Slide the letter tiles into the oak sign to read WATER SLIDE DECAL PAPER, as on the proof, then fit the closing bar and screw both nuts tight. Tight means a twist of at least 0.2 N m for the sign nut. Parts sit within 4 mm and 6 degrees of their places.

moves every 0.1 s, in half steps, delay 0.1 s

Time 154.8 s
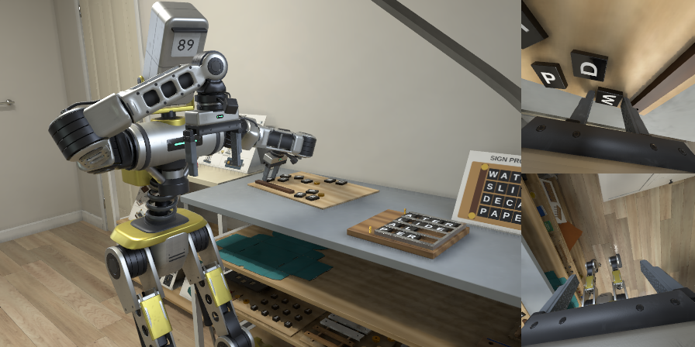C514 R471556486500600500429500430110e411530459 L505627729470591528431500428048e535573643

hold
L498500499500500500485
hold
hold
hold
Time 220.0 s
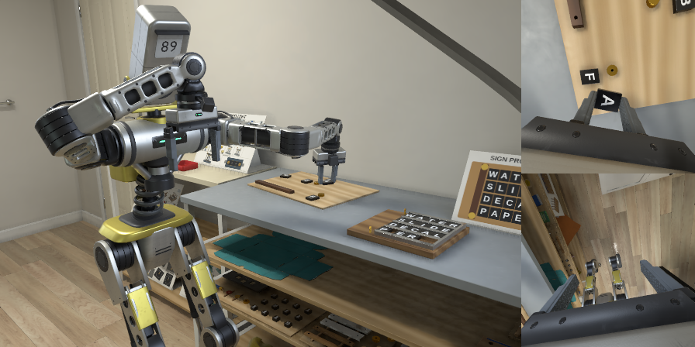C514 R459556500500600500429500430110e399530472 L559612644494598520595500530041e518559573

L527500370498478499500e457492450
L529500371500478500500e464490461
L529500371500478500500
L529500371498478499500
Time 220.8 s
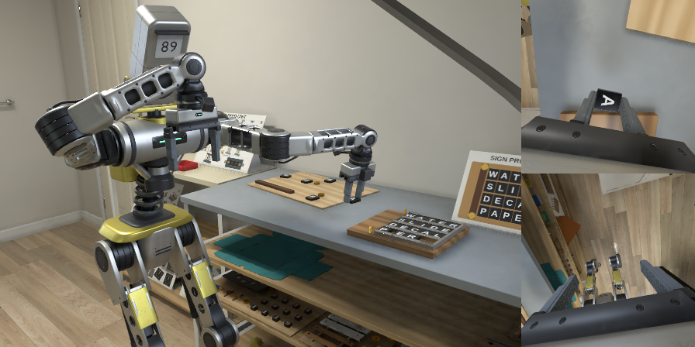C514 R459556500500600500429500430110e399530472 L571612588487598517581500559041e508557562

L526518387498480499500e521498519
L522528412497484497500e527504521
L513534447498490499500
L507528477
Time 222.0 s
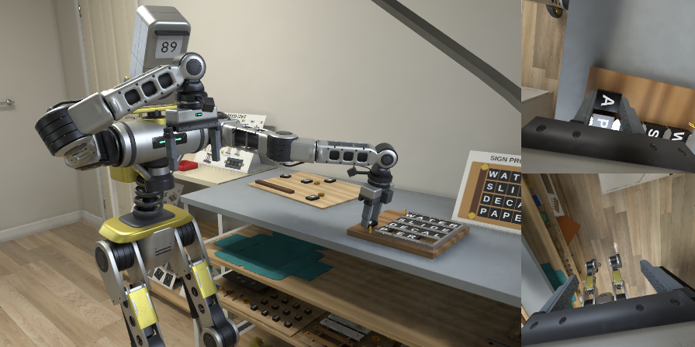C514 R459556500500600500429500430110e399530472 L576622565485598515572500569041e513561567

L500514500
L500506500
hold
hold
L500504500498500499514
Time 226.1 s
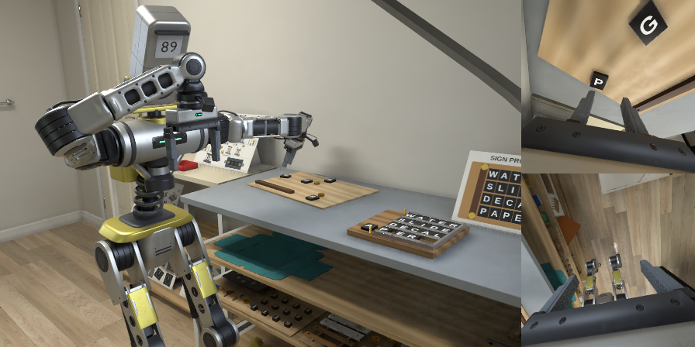C514 R459556500500600500429500430110e399530472 L525613737465592518452499412047e524557658

L501538515
L503522503503502499500
hold
hold
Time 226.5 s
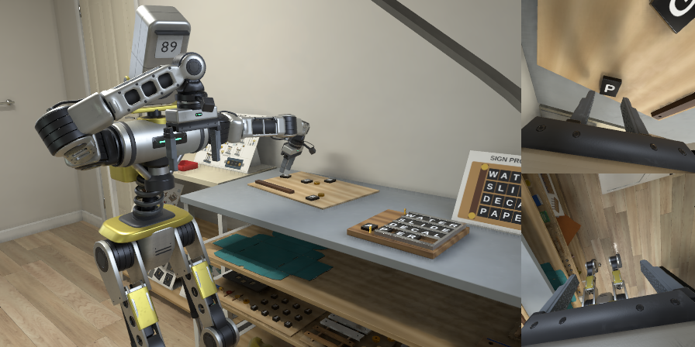C514 R459556500500600500429500430110e399530472 L524621742466592522445500417047e521558662

hold
hold
hold
L501512498
L503522497
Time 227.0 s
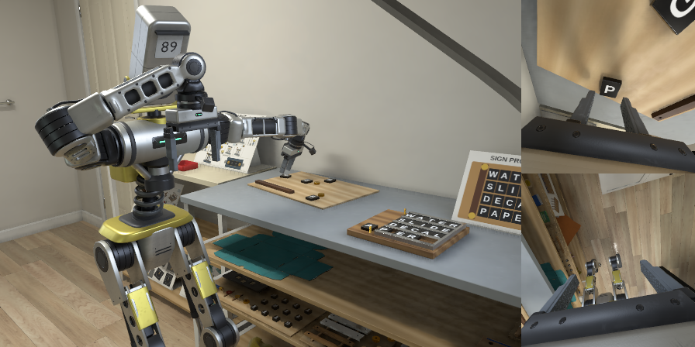C514 R459556500500600500429500430110e399530472 L524621742467592523445500417047e521559662

L503526499
L500524500
L500514500
L500504500
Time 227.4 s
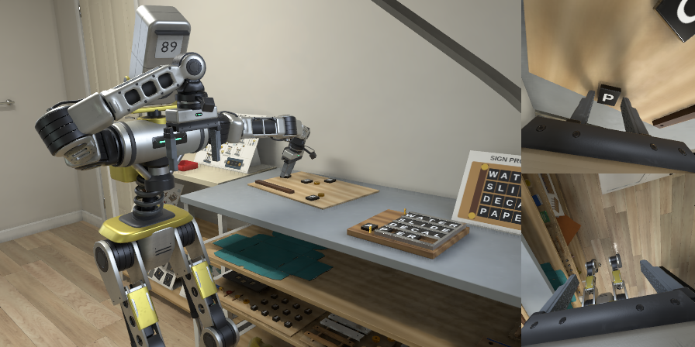C514 R459556500500600500429500430110e399530472 L525626742467592522445500417047e521560663

hold
hold
L500500500499500502478
hold
L500500500500500500500
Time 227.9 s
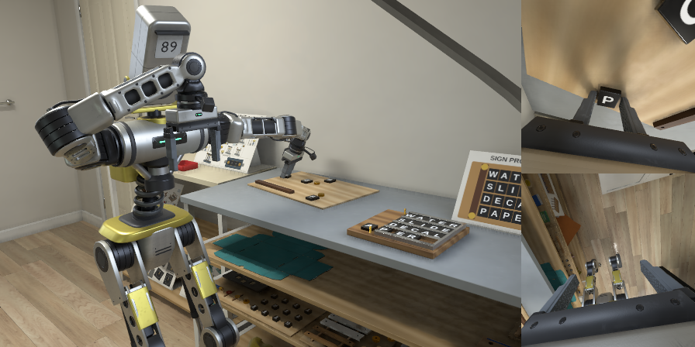C514 R459556500500600500429500430110e399530472 L525627742466591522445500417033e520560663

hold
L500500500
hold
L500494500
L500482500
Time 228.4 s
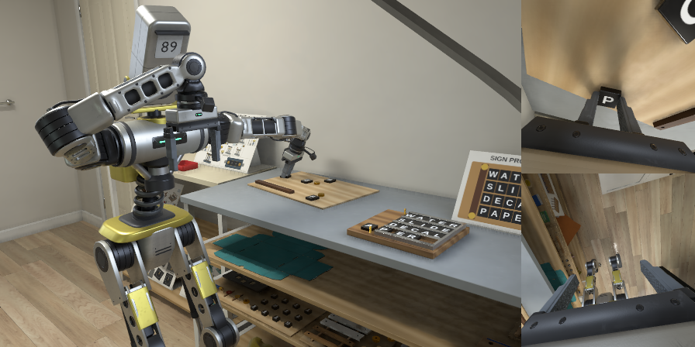C514 R459556500500600500429500430110e399530472 L525626742466591522445500417033e521560663

L500460500
L500434500
L501430498
L498450499
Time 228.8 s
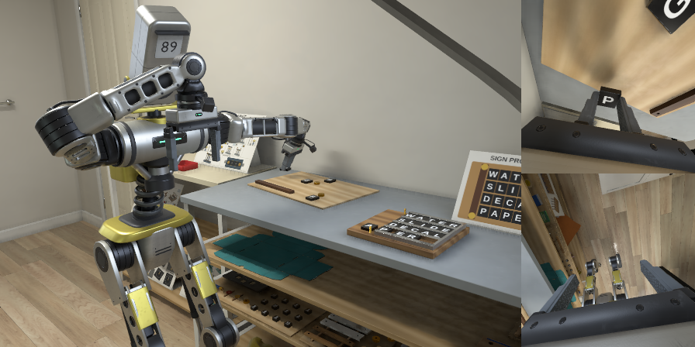C514 R459556500500600500429500430110e399530472 L525616742466591523445500417033e522558661

L500474500
L500490500
hold
hold
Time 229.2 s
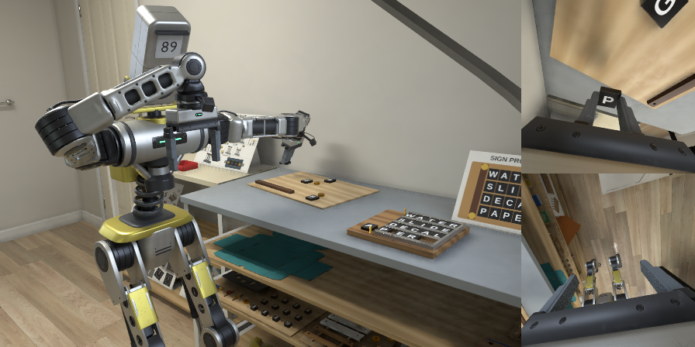C514 R459556500500600500429500430110e399530472 L525611742466591522445500417033e523557660

hold
B504500500
B517500500
B532500500
B542500500
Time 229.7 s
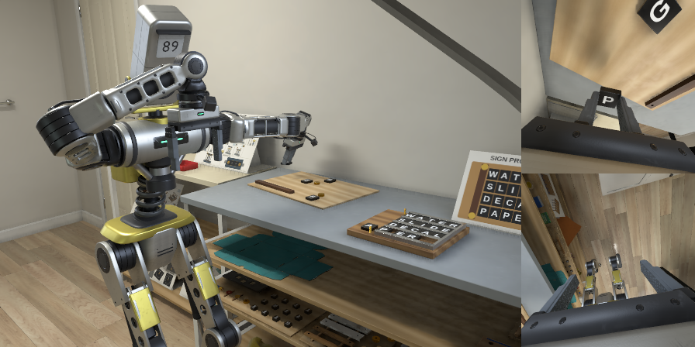C514 R463556495500600500429500430110e403530467 L529611737466592522445500417033e527557656

B540500501
B528500501
hold
hold
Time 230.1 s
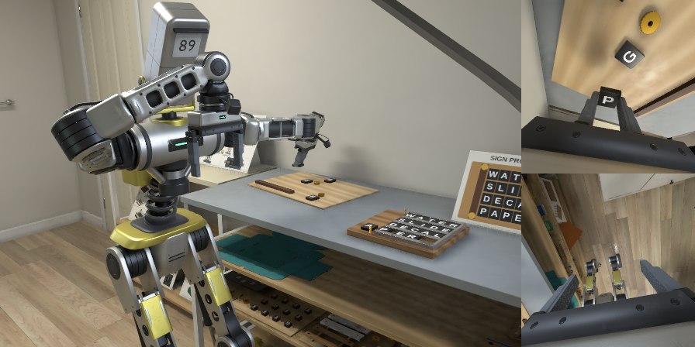C514 R473557486500600500429500430110e412530458 L538611728466591523445500417033e536557647

hold
hold
hold
hold
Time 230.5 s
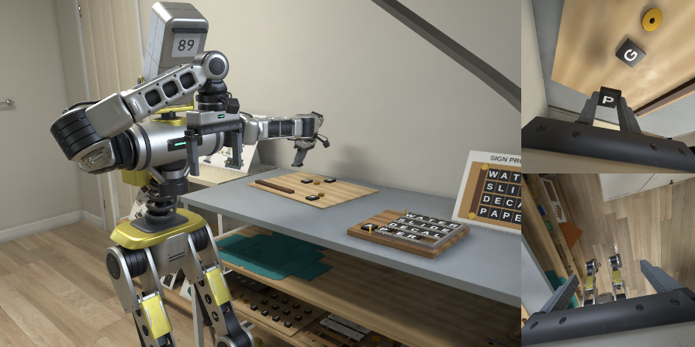C514 R472556487500600500429500429110e412530459 L537611729466591522445500417033e535557647

hold
hold
L501500490500498500500
L504500476500494500500
L510500442500486500500
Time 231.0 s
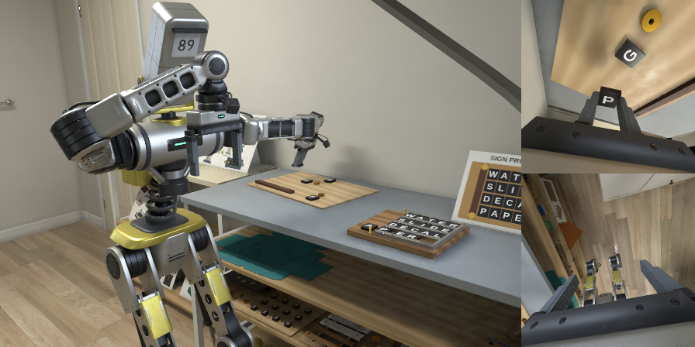C514 R472556487500600500429500430110e412530459 L537611728466591522445500416033e536557647

L517500409500478500500
L523500383499472502500
L522498373499466502500
L524498367499466502500
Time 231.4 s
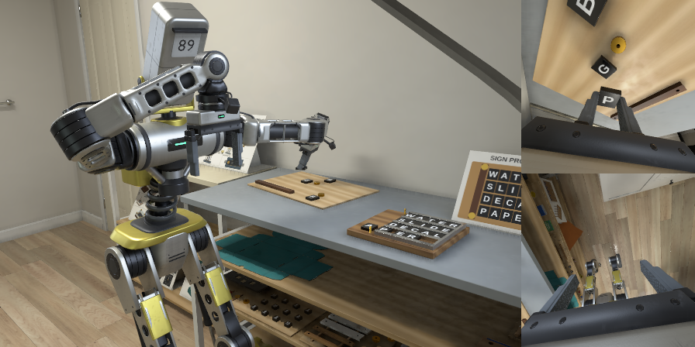C514 R472556487500600500429500430110e412530459 L541611710463591517458500409033e543560631

L525500365498466499500
L525500365497466501500e509496400
L524500367497466501500e503492406
L525500365499466502500e496490406
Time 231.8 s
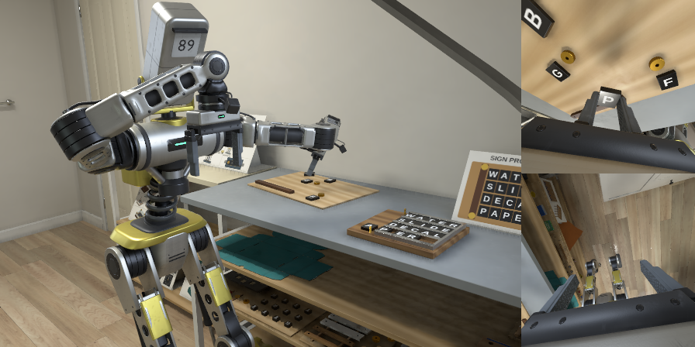C514 R472556487500600500429500430110e412530459 L547611678460591507484500401033e547560603

L525500365499466502500e490494408
L526500366500466500500
L526500368498466499500
L526500366497466501500e477460421
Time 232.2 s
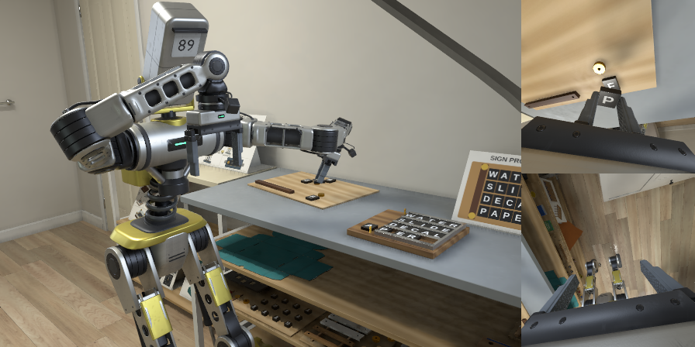C514 R472556487500600500429500430110e412530459 L552611650460592497509501400033e544559583

L526500366497466501500e475448427
L526498366500466500500e468448431
L526498368500466500500e463462433
L528500368498466499500e464478442
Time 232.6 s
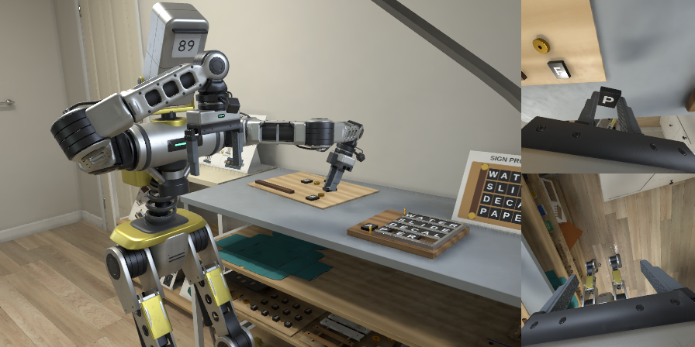C514 R472556487500600500429500429110e412530459 L557611624461591488531500405033e539551571

L528500368498466499500e462472448
L528500366500466500500e462464454
L528502368500468500500e463476459
L526510380500470500500e465490464
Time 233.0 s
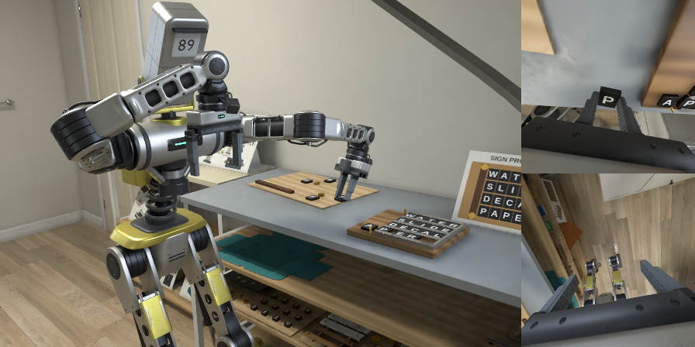C514 R472556487500600500429500430110e412530459 L563611596466591479553500415033e530544559

L523522396498472499500
L514530429498480499500
L507532465500490500500
L504520489
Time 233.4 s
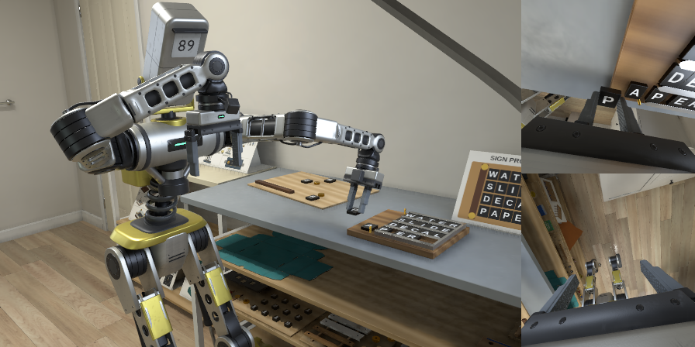C514 R472556487500600500429500430110e412530459 L567616573470591472569500428033e524545553

L501508496
hold
hold
L499506504
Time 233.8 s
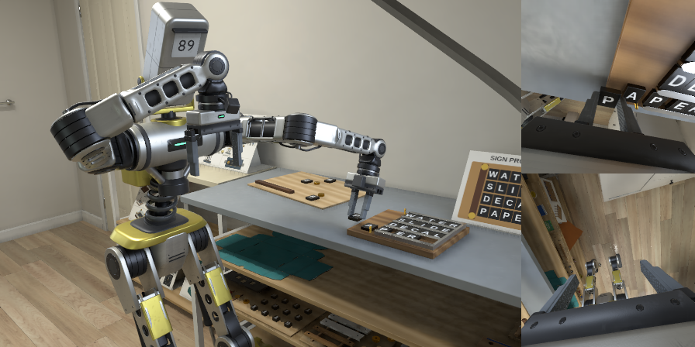C514 R472556487500600500429500430110e412530459 L568618572471591472570500428033e524546553

L499514504
L499526504
L502530501
L503520499
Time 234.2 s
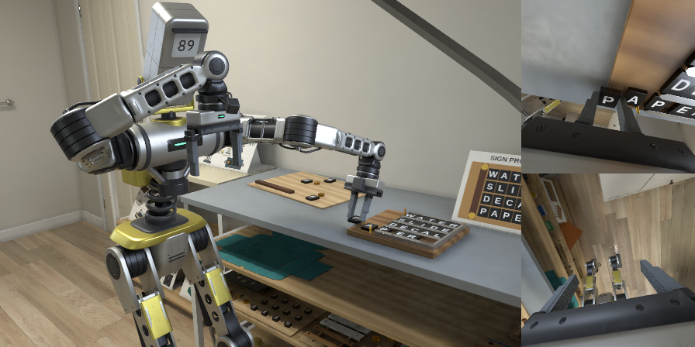C514 R472556487500600500429500430110e412530459 L567621572471591472569500428033e525548553

L506506494
L516502484
L524502476
L529502469
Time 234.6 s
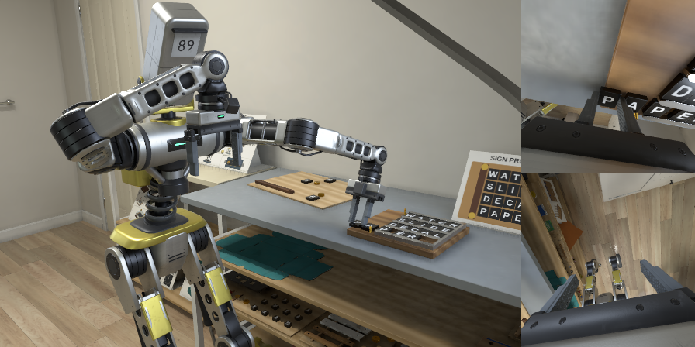C514 R472556487500600500429500430110e412530459 L570623570470591472569500428033e526550554

L533502464
L535502463498498499490
L534502465
L531502468e514504515
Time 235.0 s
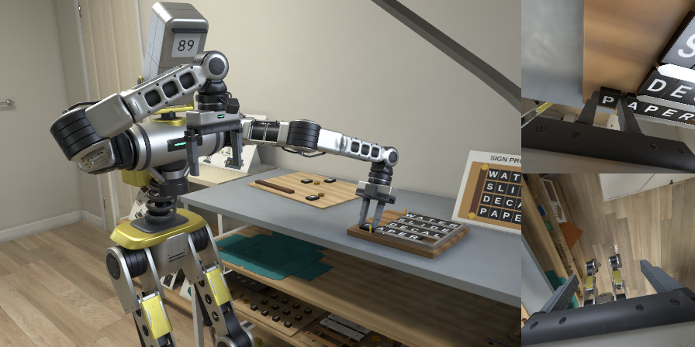C514 R472556487500600500429500430110e412530459 L577623563471591471570500429033e528552556

L528502471e512504514
L519502481e511502512
L509502490
L506502496
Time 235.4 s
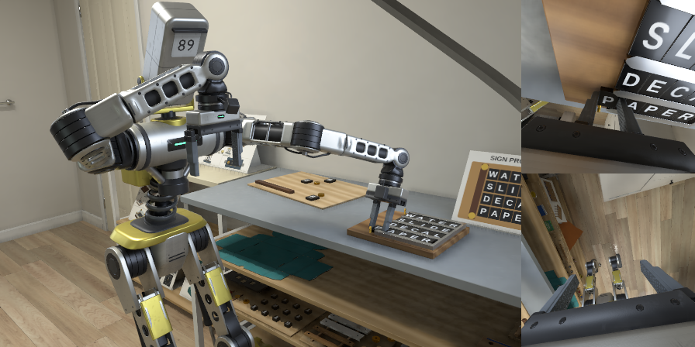C514 R472556487500600500429500430110e412530459 L581623558471591471570500429033e530552559

hold
hold
hold
L500500500
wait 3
L500500500500500500514
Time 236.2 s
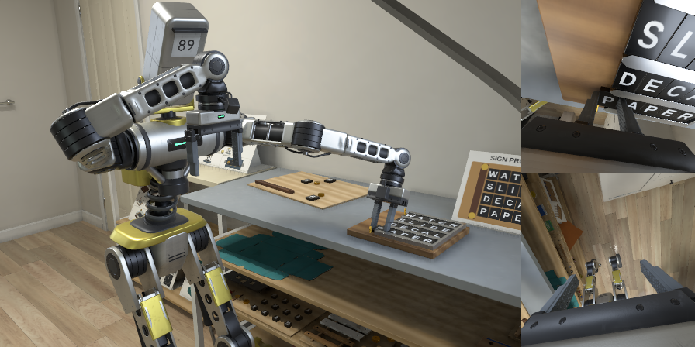C514 R472556487500600500429500430110e412530459 L582623558471591471570500429033e531552559

L500500500500500500507
hold
hold
L500492500
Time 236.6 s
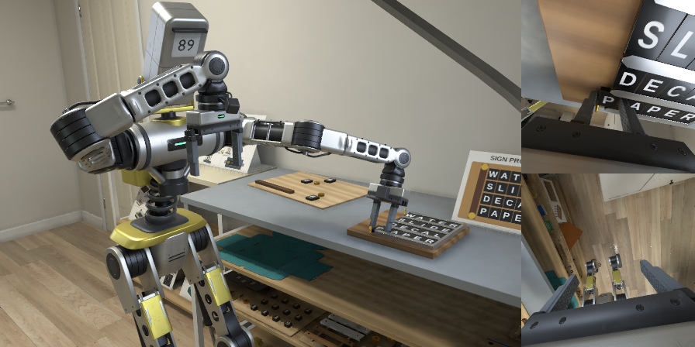C514 R472556487500600500429500430110e412530459 L582623558471591471570500429040e531552559

L500472500
L497462503503500499500
L487474513506502496500
L475492526510502489500
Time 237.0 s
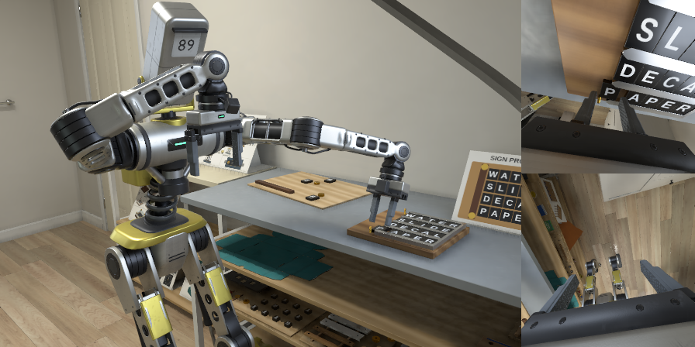C514 R472556487500600500429500430110e412530459 L581618558472592472570500429040e530549558

L456502547519500479500
L450508551522500478500
L469520532515500486500e462502469
L490532511
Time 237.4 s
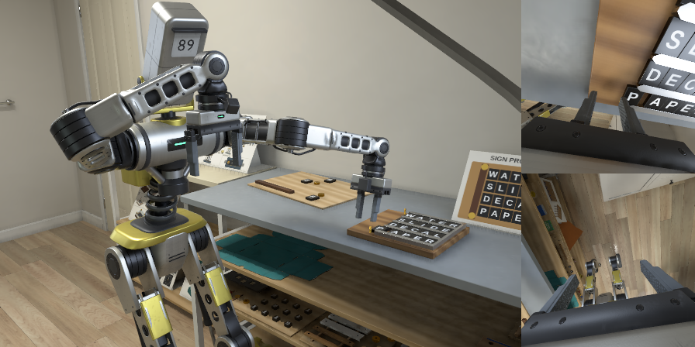C514 R472556487500600500429500430110e412530459 L572619567485598485570499428040e517548547

L499528502
L501518498
L504508495
L509502492
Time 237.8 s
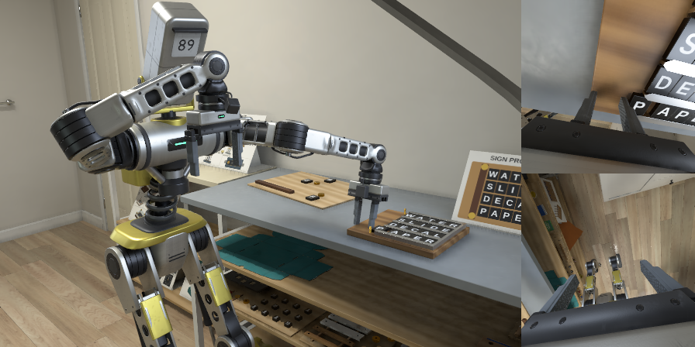C514 R472556487500600500429500430110e412530459 L573624567485598485570500428040e518550547

L515500486
L518500483
L515500486
L509500492
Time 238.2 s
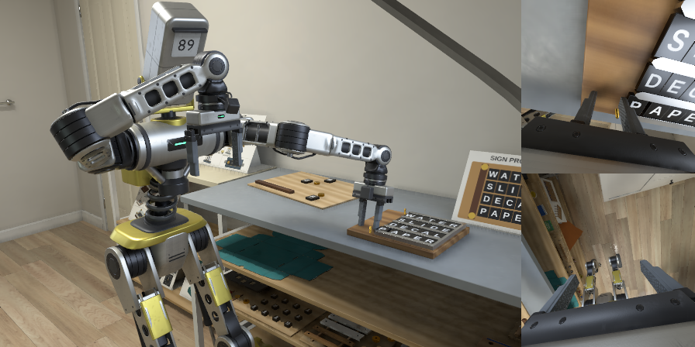C514 R472556487500600500429500430110e412530459 L576624564485598485570500428040e519550548

hold
L501500498
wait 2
L495500503500500500491
L494494506
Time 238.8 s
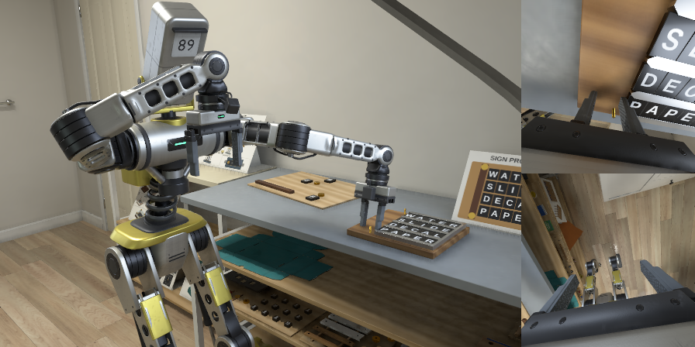C514 R472556487500600500429500430110e412530459 L576624564485598485570500428040e519551548

L496470505
L497446503
L495442509500498500500
L488454524500492500500
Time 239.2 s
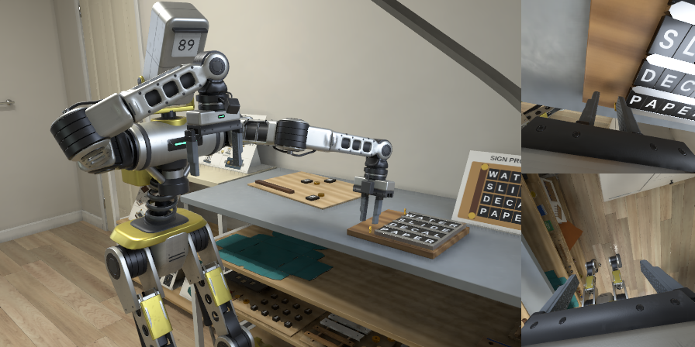C514 R472556487500600500429500430110e412530459 L575616565485598485570500428031e518546547

L477476553503482499500e492478498
L460492584503474497500e494484498
L449500606505468497500e501490503
L446500615505464497500
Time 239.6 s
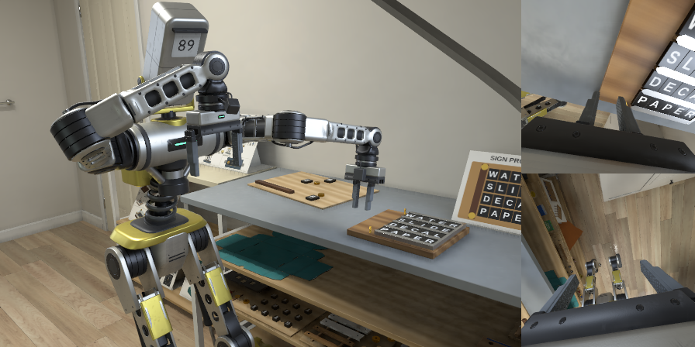C514 R472556487500600500429500430110e412530459 L570611576488598485578499437031e517543547

L445502619505462497500
L444502621505460497500
L444502623506462500500
L444500623506462500500e553502551
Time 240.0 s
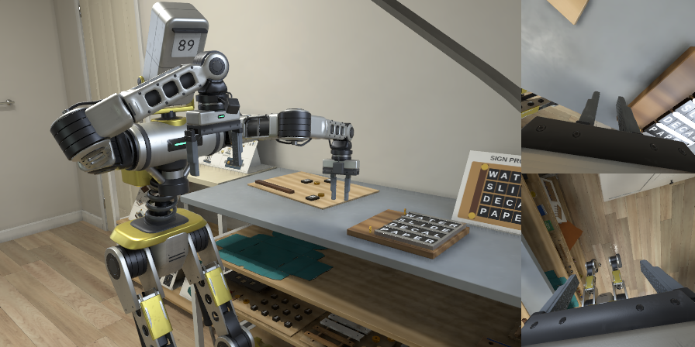C514 R472556487500600500429500430110e412530459 L557612604496599486594499465031e524543553

L444500621506462500500e556500560
L442502620506462500500e560502576
L442502620506462500500
L442500622506462500500
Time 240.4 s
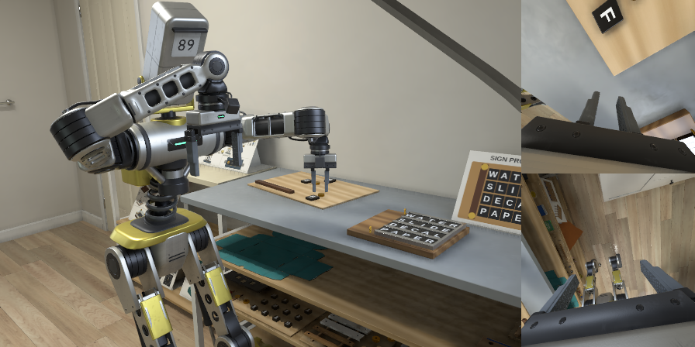C514 R472556487500600500429500430110e412530459 L546612627499599488599500489031e534543564

L442500622508462502500
L442502620508462502500
L442502620506462502500
L442500620506462502500
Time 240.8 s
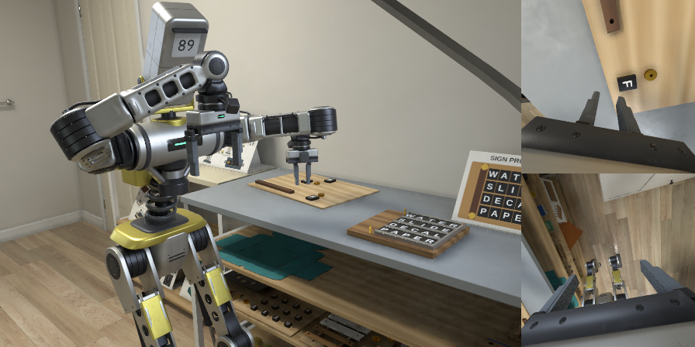C514 R472556487500600500429500430110e412530459 L532612656501600493598500521031e546546594

L442500622508462502500
L442502620508462502500
L445510611506464502500
L452520596506470502500
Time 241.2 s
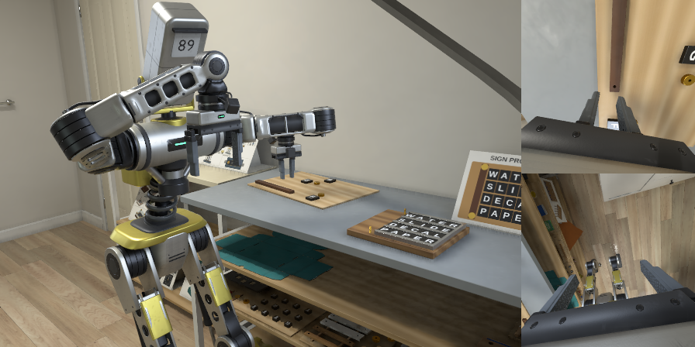C514 R472556487500600500429500430110e412530459 L520612682501600498588500548031e546549621

L469528564504480501500
L485532533502490501500
L498522512502496501500
L501508503
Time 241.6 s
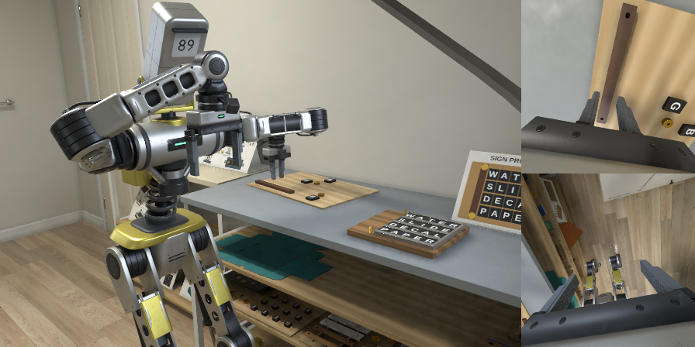C514 R472556487500600500429500430110e412530459 L514618694500600499581500559031e544550630

hold
hold
L501506498
L501514498
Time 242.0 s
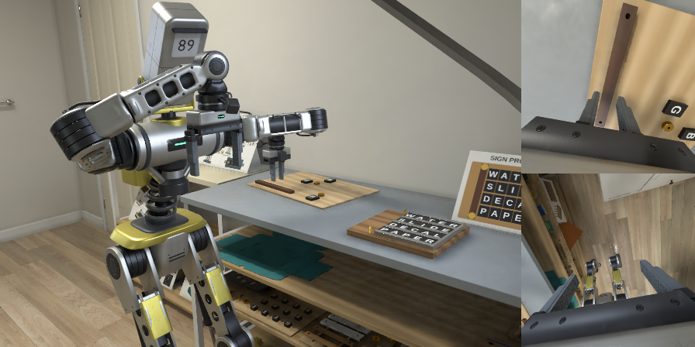C514 R472556487500600500429500430110e412530459 L514619694500600500581500559031e544550630

L501526498
L500534500
L500528500
L500518500
